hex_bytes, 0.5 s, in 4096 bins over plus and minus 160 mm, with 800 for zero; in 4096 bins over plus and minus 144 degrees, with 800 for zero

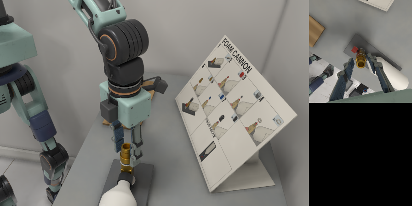R -45 478 424, 0 100 1, 68 1 -73, 48. Camera 620, 3 61 79, 100 -4 0

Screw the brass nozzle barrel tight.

7F27FE8028017F94A7A67
